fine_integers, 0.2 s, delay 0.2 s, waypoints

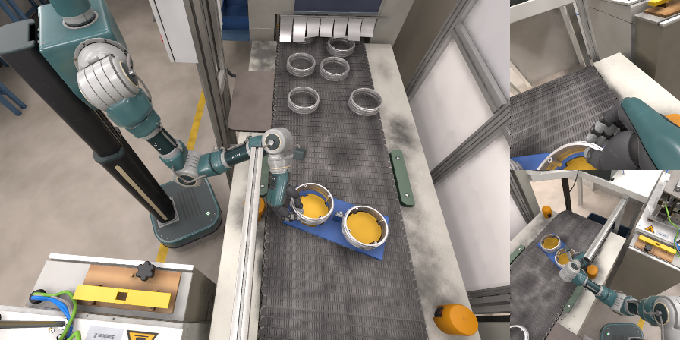R 396 -538 952, 41 -60 -69, -89 -42 -17, 4, tips 14 37 123, 20 55 125, 4 56 124, -13 55 122, -27 54 109. Base. Camera 189 -742 1660, 19 48 -86, 91 -40 -3
39577,-53751,95226,21848,-15043,10693,352,1427,3724,12344,2021,5509,12456,370,5644,12412,-1273,5493,12207,-2735,5410,10896,0,0,0

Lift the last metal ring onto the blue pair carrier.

39701,-54462,92826,22019,-15187,11011,0,1814,5711,11555,1989,4673,12127,406,5165,12222,-1262,5130,12045,-2752,5496,10897,22,-74,4
